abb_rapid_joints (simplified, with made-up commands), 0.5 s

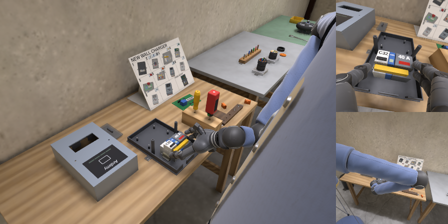R joints 46 73 -119 129 53 -46 139, 521 -395 75, 78 0 -63, 8 -99 11, 110, tips 0 -66 177, 15 63 178, -15 68 178. Torso joints 923. Base. Camera 116 215 790, 50 -63 -60, -77 -63 2
MoveAbsJ [45.9,72.8,-119.5,128.6,52.6,-46.2,139.0], v10, fine, tool0;
g_MoveTo 109.7;
Set_thumb [0.0,-66.4,176.8];
Set_index [15.2,63.2,178.1];
Set_middle [-15.2,68.3,178.1];
Set_torso [923.2];
Set_base [0.0,0.0,0.0];

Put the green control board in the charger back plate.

MoveAbsJ [47.9,73.8,-121.0,130.3,52.6,-46.7,138.7], v30, fine, tool0;
g_MoveTo 107.7;
Set_thumb [0.0,-65.8,176.8];
Set_index [15.2,64.7,178.0];
Set_middle [-15.2,63.8,178.2];
Set_base [0.0,0.1,0.0];
